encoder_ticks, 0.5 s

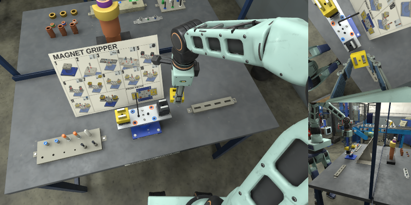R joints 34 25 52 114 -25 53 -59, 450 64 195, 1 -1 -100, 100 0 1, 50. Torso joints 430. Base. Camera 87 145 824, 46 1 -89, 1 -100 0
2434,2329,2637,3347,1764,2646,1373,50,430,0,0,2048

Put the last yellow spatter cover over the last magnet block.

2370,2349,2659,3388,1723,2613,1340,43,430,0,0,2048
